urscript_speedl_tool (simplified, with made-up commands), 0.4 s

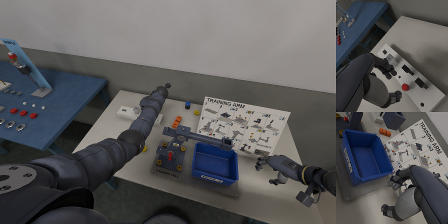R 390 587 188, 0 100 1, -43 -1 90, 41, tips 15 18 124, 23 75 125, 6 75 126, -10 40 66, -21 39 60. L -118 660 604, -1 100 0, 85 1 -52, 34, tips 15 -22 124, 23 -71 125, 6 -71 125, -10 -41 66, -21 -39 59. Base. Head 19 48. Camera 790, 0 75 66, 100 0 0

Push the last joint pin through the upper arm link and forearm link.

right: speedl(in_tool([0.000, 0.000, 0.000, 0.00, 0.00, 0.00]), a=5)
right: rq_move(146)
right: set_thumb([0.000, 0.000, 0.000])
right: set_index([0.000, 0.000, 0.000])
right: set_middle([0.000, 0.000, 0.000])
right: set_ring([0.000, 0.000, 0.000])
right: set_little([0.000, 0.000, 0.000])
left: speedl(in_tool([0.000, -0.002, 0.024, -0.01, 0.02, -0.03]), a=5)
left: rq_move(166)
left: set_thumb([0.000, 0.000, 0.000])
left: set_index([0.000, 0.000, 0.000])
left: set_middle([0.000, 0.000, 0.000])
left: set_ring([0.000, 0.000, 0.000])
left: set_little([0.000, 0.000, 0.000])
set_base([0.000, 0.000, 0.000])
set_head([0.00, 0.00])
